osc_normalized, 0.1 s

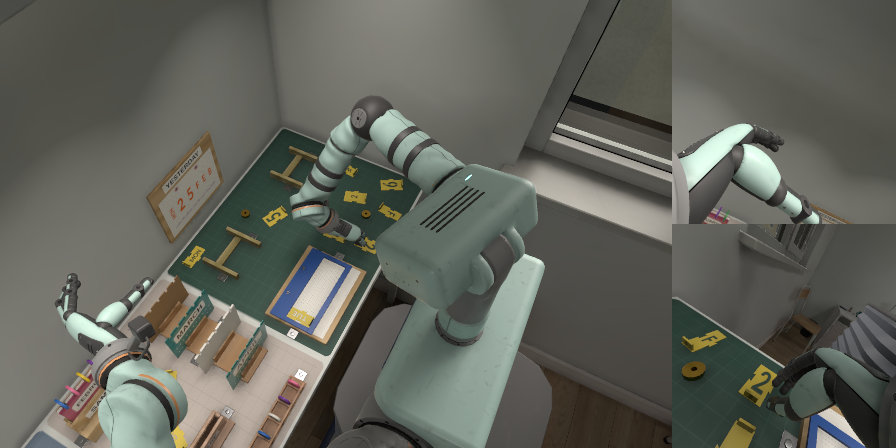R 330 -323 49, -1 -31 -95, -100 2 0, 12, tips 13 28 104, 20 52 105, 5 52 105. L 453 202 586, 44 -85 -28, -89 -45 -1, 81, tips 13 10 103, 18 -89 104, 3 -89 105. Base. Camera 38 335 1196, 26 -49 -83, -88 -47 0

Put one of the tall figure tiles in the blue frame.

[0.000, -0.018, -0.009, 0.000, 0.000, 0.000, 0.71, 0.000, 0.000, 0.000, 0.000, 0.000, 0.000, 0.000, 0.000, 0.000, 0.000, 0.000, 0.000, 0.000, 0.000, 0.000, -1.00, 0.000, 0.000, 0.000, 0.000, 0.000, 0.000, 0.000, 0.000, 0.000, 0.000, 0.000, 0.000]
